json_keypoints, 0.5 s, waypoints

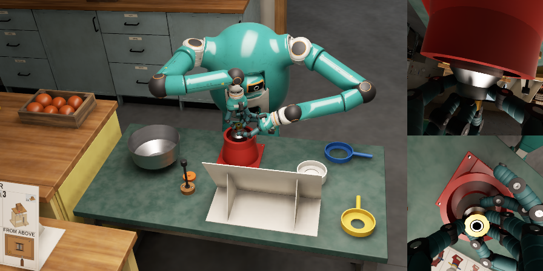R 330 -30 918, 0 0 -100, -50 87 0, 25, tips 0 -20 145, 12 21 146, -12 21 146. L 333 -22 895, 0 -94 -34, 98 6 -17, 62, tips 0 24 145, 12 -30 147, -12 -79 144. Base. Camera 1942 120 2101, -78 -15 -60, -11 99 -9
{"right": {"points": [329.5, -29.5, 1037.6, 340.7, -49.3, 917.6, 318.4, -10.6, 917.5], "thumb": [0.0, -20.4, 145.0], "index": [11.5, 21.1, 145.9], "middle": [-11.5, 21.4, 146.2]}, "left": {"points": [332.5, 90.7, 935.4, 372.7, -19.7, 887.9, 292.4, -24.9, 902.0], "thumb": [0.0, 24.2, 144.9], "index": [11.5, -30.4, 146.8], "middle": [-11.5, -78.9, 144.1]}, "base": [0.0, 0.0, 0.000]}

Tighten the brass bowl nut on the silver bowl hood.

{"right": {"points": [327.9, -29.6, 1037.5, 320.3, -42.5, 917.5, 336.7, -17.2, 917.5], "thumb": [0.0, -4.8, 139.2], "index": [11.5, 9.4, 142.2], "middle": [-11.5, 9.1, 142.5]}, "left": {"points": [332.3, 91.5, 929.6, 365.0, -18.9, 882.1, 299.5, -23.2, 893.7], "thumb": [0.0, 18.9, 143.6], "index": [11.5, -19.4, 144.8], "middle": [-11.5, -78.5, 144.4]}, "base": [0.1, 0.0, 0.000]}
